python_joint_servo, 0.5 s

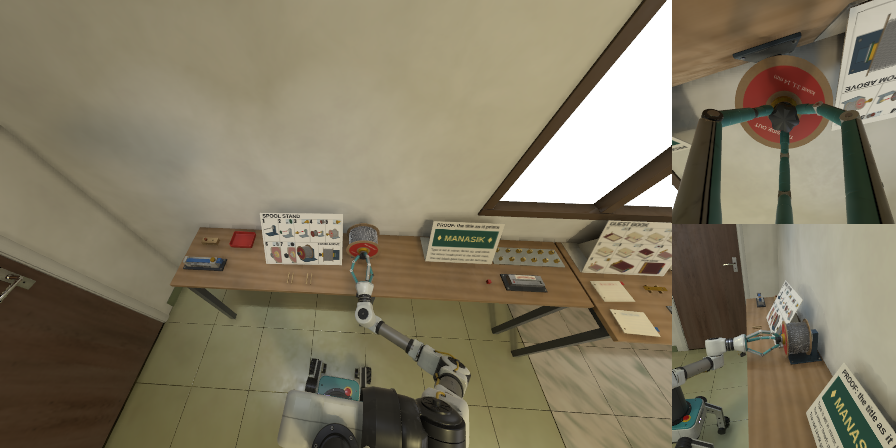R joints 25 32 -72 93 -67 -57 66, 642 -53 895, 100 9 -1, -6 70 72, 38, tips 0 -25 198, 22 13 199, -21 14 199. Torso joints 388. Base. Camera 68 5 1905, 60 9 -79, 14 -99 0
arm.servo_j([0.438, 0.558, -1.256, 1.619, -1.175, -0.997, 1.154])
arm.gripper.move(0.038)
arm.move_thumb(0.000, -0.025, 0.198)
arm.move_index(0.022, 0.013, 0.199)
arm.move_middle(-0.021, 0.014, 0.199)
torso.move(0.388)
base.move(0.000, 0.000, 0.000)

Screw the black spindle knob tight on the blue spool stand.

arm.servo_j([0.326, 0.513, -1.095, 1.613, -1.258, -0.895, 2.339])
arm.gripper.move(0.023)
arm.move_thumb(0.000, 0.000, 0.190)
arm.move_index(-0.013, -0.005, 0.185)
arm.move_middle(0.011, -0.008, 0.184)
